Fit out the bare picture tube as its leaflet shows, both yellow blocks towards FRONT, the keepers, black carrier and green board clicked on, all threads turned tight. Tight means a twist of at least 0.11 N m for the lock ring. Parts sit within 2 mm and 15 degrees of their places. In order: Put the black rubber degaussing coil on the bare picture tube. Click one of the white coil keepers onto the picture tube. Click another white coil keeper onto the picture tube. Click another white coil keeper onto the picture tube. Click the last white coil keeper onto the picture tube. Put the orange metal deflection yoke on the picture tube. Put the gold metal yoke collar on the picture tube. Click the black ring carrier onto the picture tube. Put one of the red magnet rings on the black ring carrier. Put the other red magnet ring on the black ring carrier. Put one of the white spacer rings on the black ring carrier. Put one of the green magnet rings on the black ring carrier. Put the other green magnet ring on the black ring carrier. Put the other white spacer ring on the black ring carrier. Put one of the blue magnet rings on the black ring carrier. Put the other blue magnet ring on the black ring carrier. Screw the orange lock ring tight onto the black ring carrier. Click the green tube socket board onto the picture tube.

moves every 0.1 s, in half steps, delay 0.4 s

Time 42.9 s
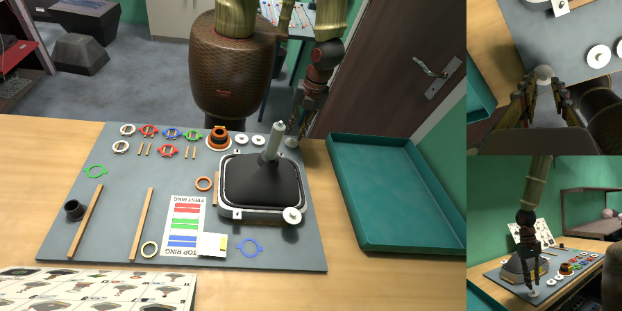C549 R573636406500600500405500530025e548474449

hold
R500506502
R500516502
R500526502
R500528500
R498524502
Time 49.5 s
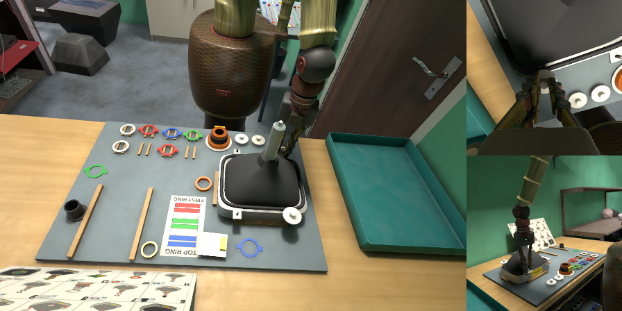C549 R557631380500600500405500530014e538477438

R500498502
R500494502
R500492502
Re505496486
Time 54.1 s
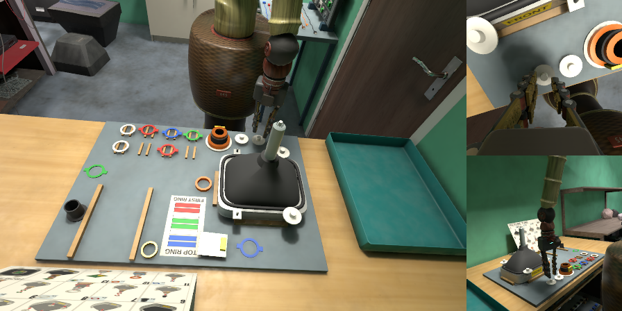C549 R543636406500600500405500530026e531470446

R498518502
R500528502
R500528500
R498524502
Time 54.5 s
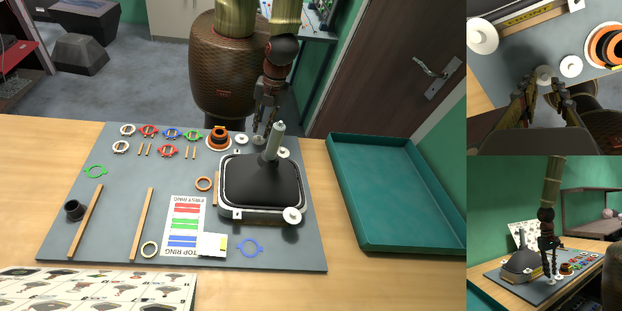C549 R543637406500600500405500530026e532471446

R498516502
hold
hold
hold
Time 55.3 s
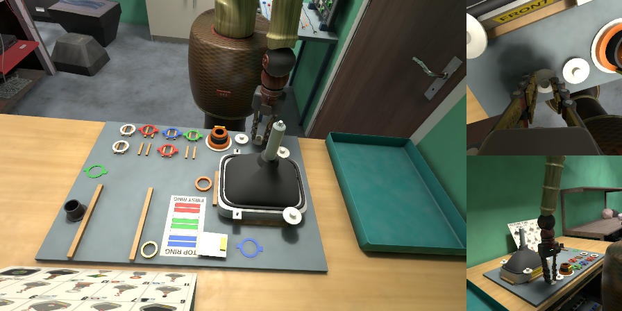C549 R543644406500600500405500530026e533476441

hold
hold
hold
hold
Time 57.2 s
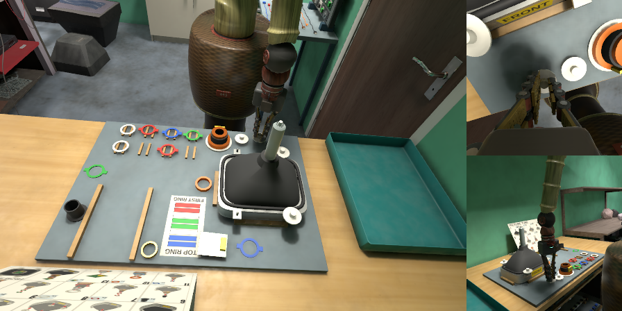C549 R543638406500600500405500530013e532472445

R438446428
R442462433
R451474443
R464482460
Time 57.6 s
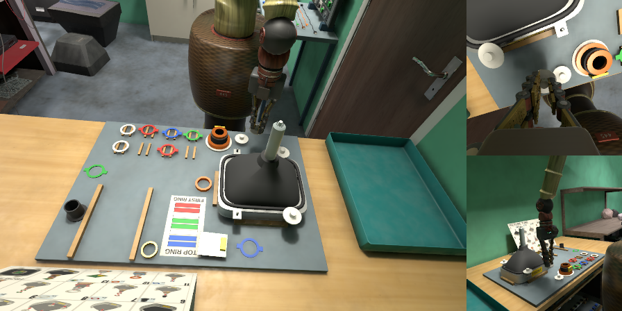C549 R534622396501600500405501530013e524464450

R477488475
R487494491
hold
hold
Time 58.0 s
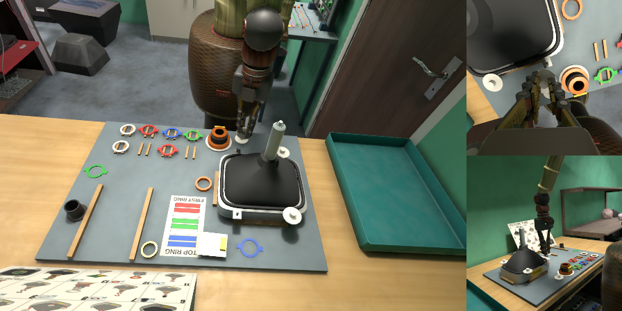C549 R524617383500600501405500530013e519464447

hold
R496510498
R494522496
R496534498
R498536502
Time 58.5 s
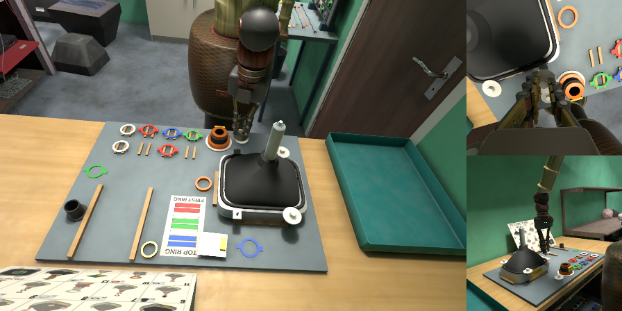C549 R523616381500600500405500530013e518465447

R498530504
R498520504
R498514502
R500512502
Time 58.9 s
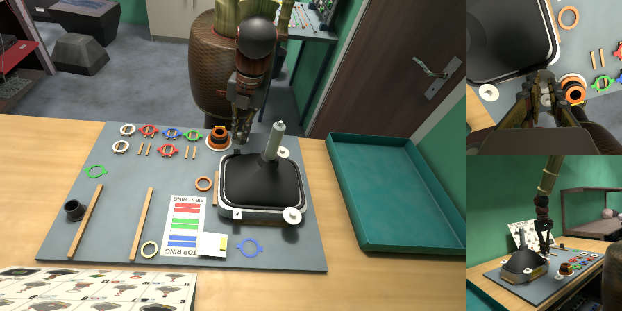C549 R522622380500600501405500530013e518469442

R500506502
hold
hold
hold
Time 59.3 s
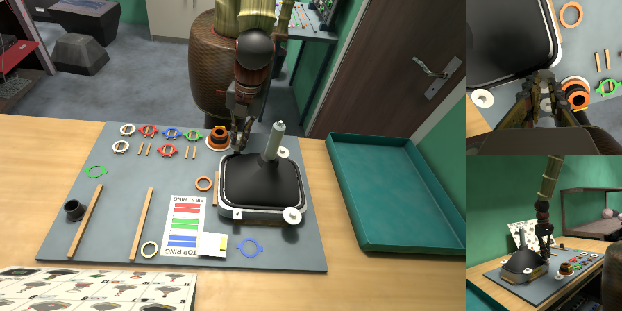C549 R522627381500600500405500530013e519471440

R498504502
R498510502
R498514502
R498514502
R498514504
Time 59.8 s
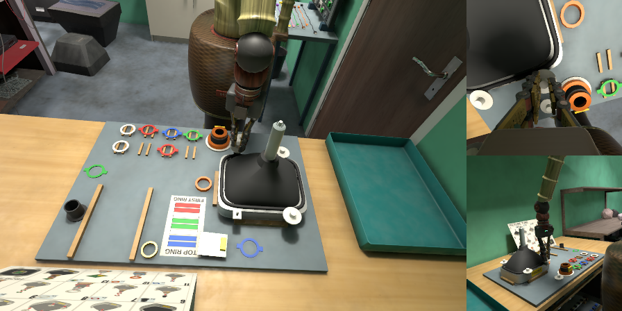C549 R522628381500600500405500530013e519472439

R498522504
R498526502
R498530502
R498532502
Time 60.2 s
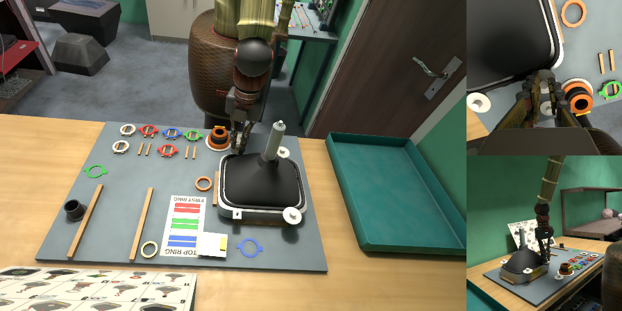C549 R522630381500600500405500530013e519473438

hold
hold
R496516502
R496506502
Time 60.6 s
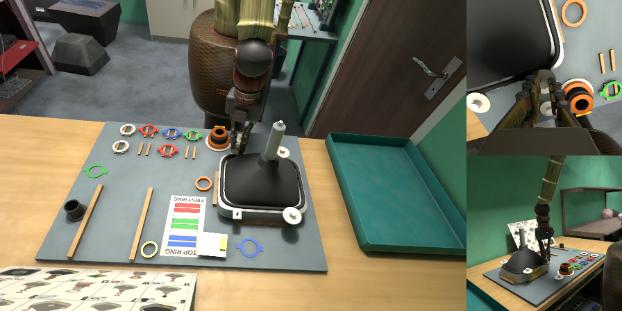C549 R522631381500600500405500530014e519474436

R498500502
R498494502
hold
hold
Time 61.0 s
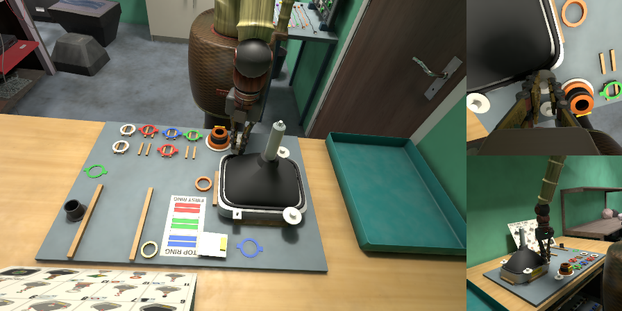C549 R522631381500600500405500530013e519474437

R498492502500500500513
hold
hold
hold
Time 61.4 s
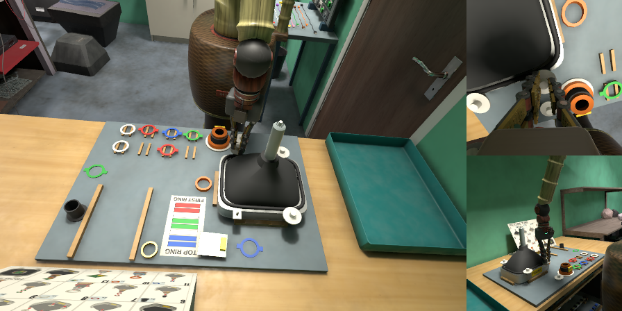C549 R522631381500600500405500530013e519473438

hold
hold
hold
hold
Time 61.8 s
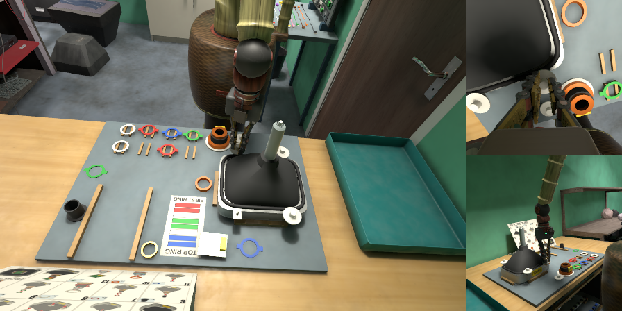C549 R522631381500600500405500530014e519473438

R498498502
hold
hold
R498484502
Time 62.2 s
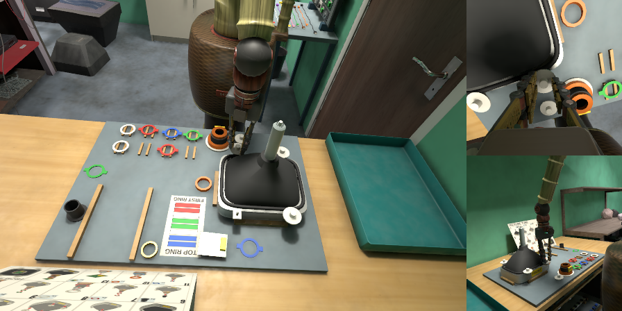C549 R522630381500600500405500530026e519473438

R498470504
R501458510
R503460522
R506474542
R510494562
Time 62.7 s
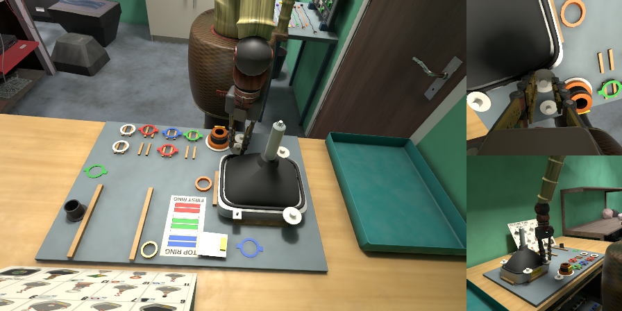C549 R522628381500600500405500530026e518471440

R515518577
R517536583
R514546575
R509544560
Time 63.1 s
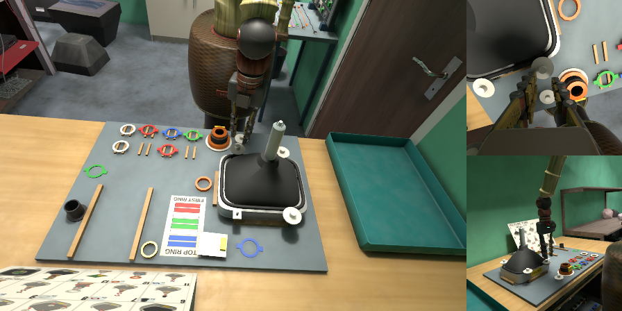C549 R524623389500600500405500530026e519466447

R506536538
R503526520
R501512510
R498502504
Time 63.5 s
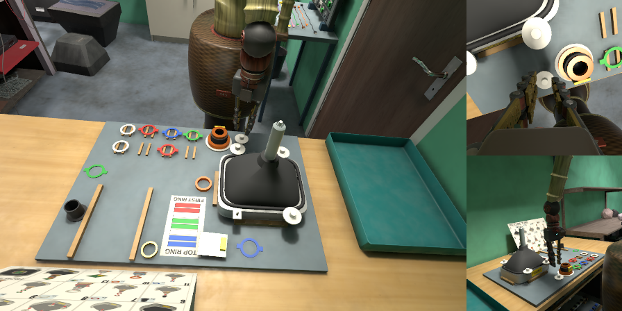C549 R527632404500600500405500530026e521468448

hold
hold
R500506502
R502516502
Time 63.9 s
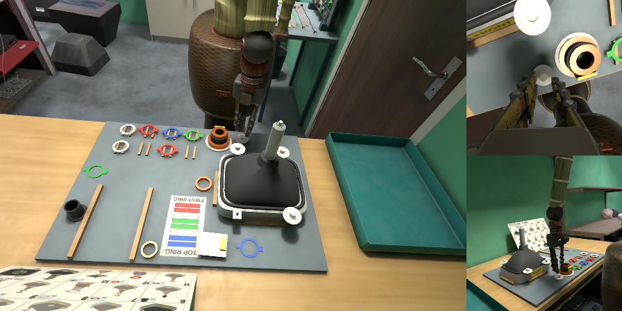C549 R527636406500600500405500530026e522470446

R502526502
R500530502
R498526502
R498516502
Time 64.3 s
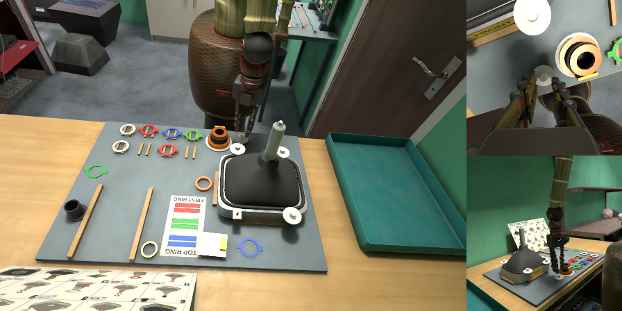C549 R528638406500600500405500530026e523471445

hold
hold
hold
R498498502498500500482
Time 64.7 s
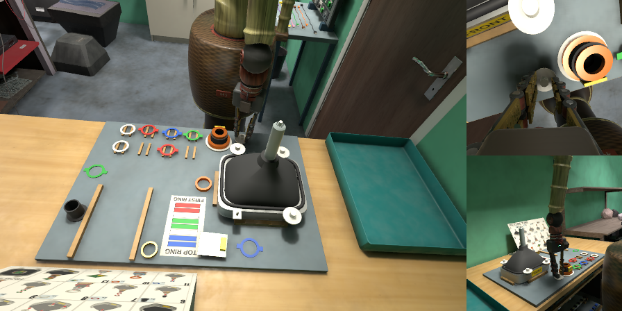C549 R528644406500600501405500530026e523475440

hold
hold
hold
hold
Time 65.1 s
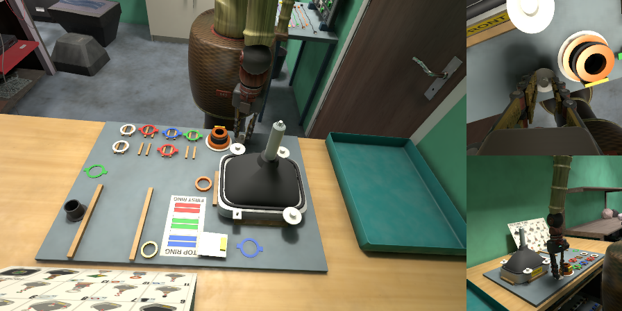C549 R528644406500600500405500530026e523476440

hold
hold
R498496502500500500494
hold
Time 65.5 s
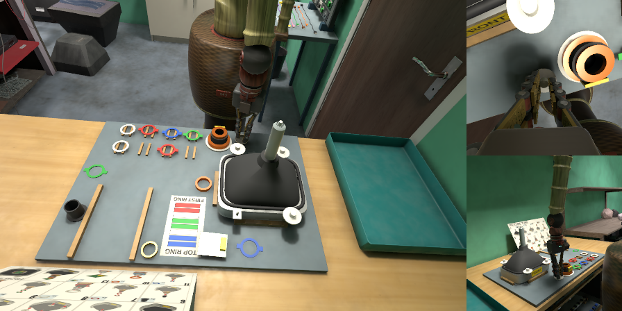C549 R528644406500600500405500530014e523476440

hold
hold
hold
hold
hold
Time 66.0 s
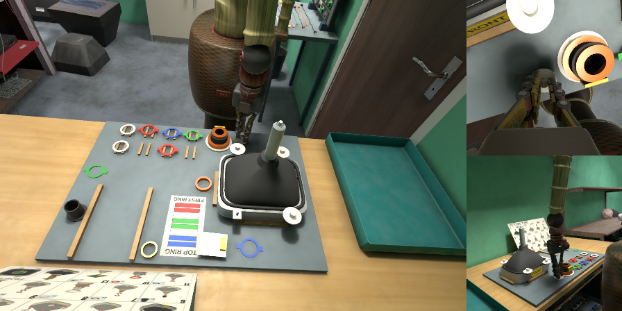C549 R528644406500600500405500530013e523476440

R500484500
R500470500
R496450496
R491436488
R486422469
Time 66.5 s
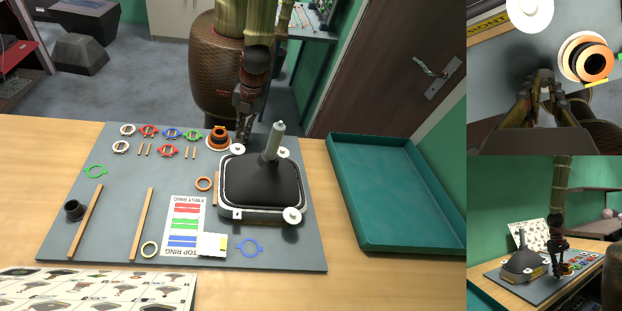C549 R528643406500600500405500530013e523475441

R479416453
R476418437
R476424427
R477434421
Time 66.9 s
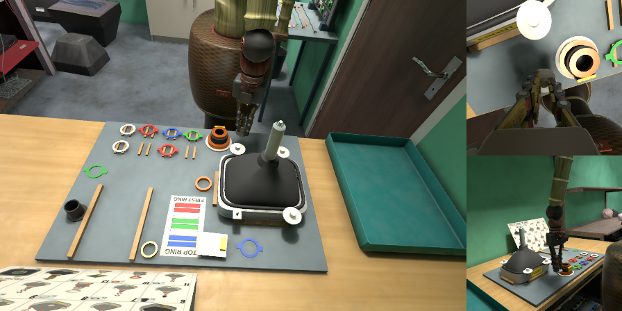C549 R526631403500600499405500530013e521467449

R479440415
R481446411500500500500
R483452409
R486458405
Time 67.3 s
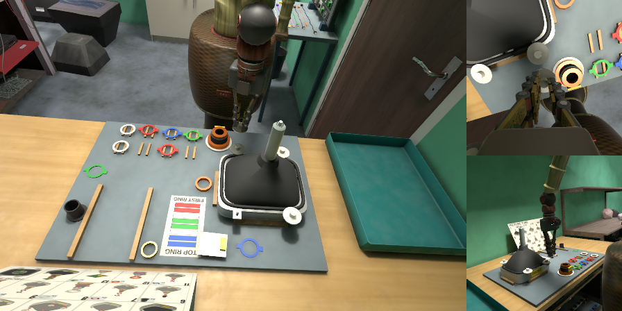C549 R522615388500600500405500530013e518462451

R490464402
R494474400
R498482398
R504492398
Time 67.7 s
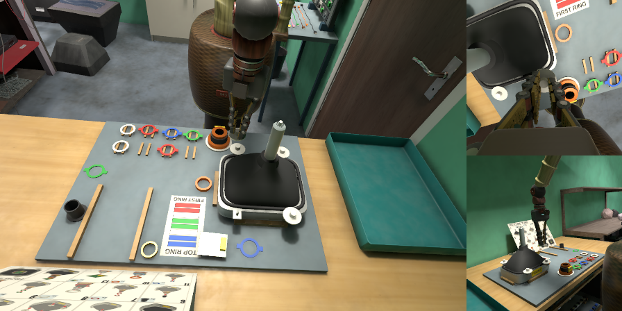C549 R518605368500600501405500530013e516464445

R506504399
R509522411
R512536425
R511546447
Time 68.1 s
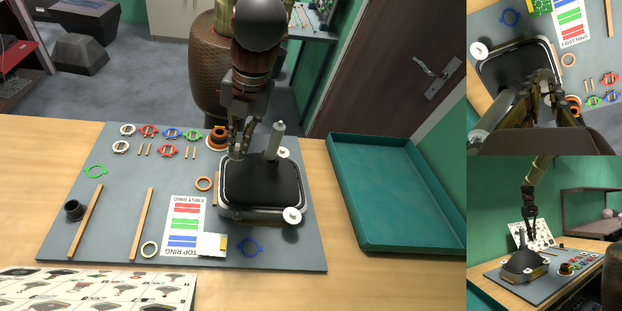C549 R518601346500600501405500530013e516472432

R506550470
R501542488
R500528498
R498512502
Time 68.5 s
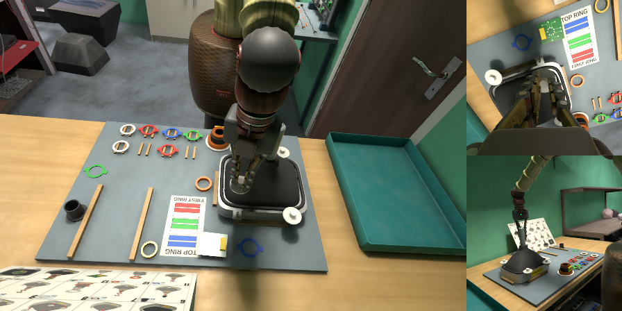C549 R521609329500600501405499530013e518485419

hold
hold
hold
R500508504
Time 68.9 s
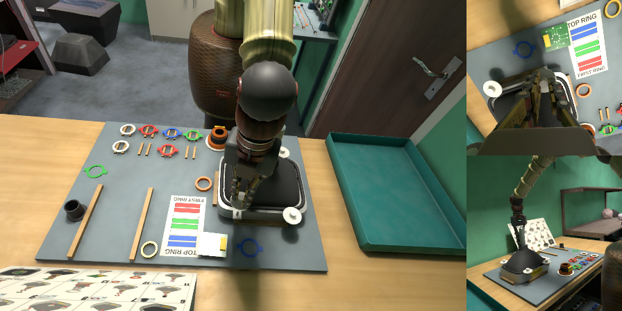C549 R521616327500600500405500530013e518490416

R500522506
R498536506
R498536502
R498528502
R498520502
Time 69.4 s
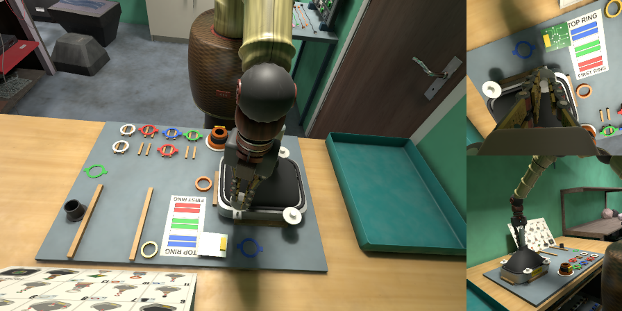C549 R522618327500600500405500530013e518491416

R498514504
R498510502
R498504502
hold
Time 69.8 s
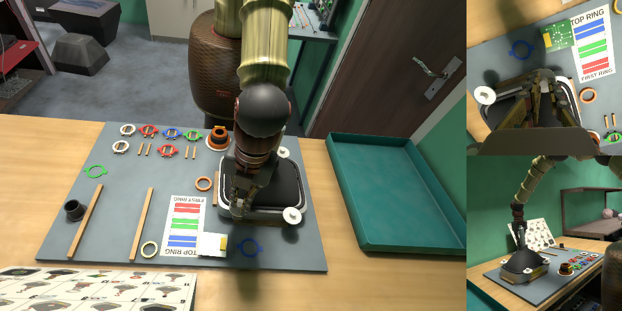C549 R521625327500600500405500530013e518495414

hold
hold
hold
hold
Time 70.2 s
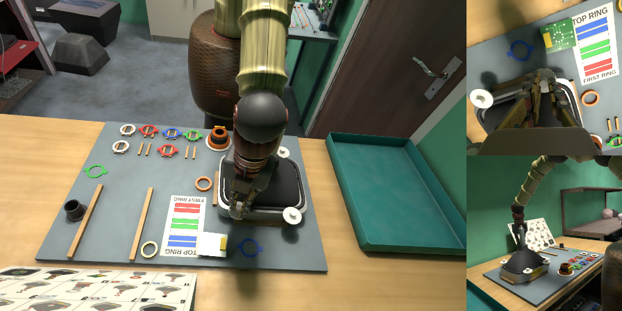C549 R521628327500600500405500530013e518496413

R498496504
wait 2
R498502504
R496510504
R496516504
R496516504
R498518504
R498522504
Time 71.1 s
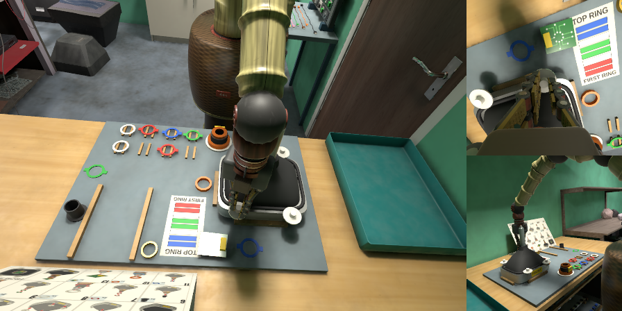C549 R521628327500600500405500530013e518497413

R498528504
R496534504
hold
R496532506
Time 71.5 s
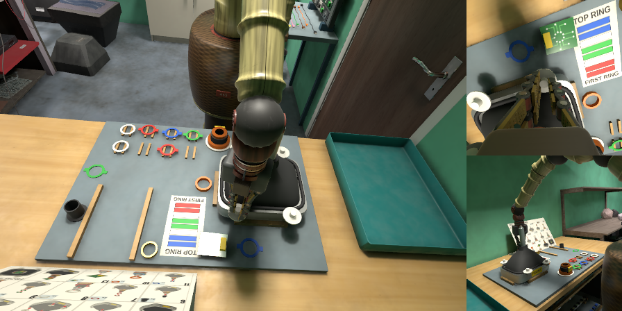C549 R521630327500600499405500530013e518498412

hold
hold
R496518506
R496506506
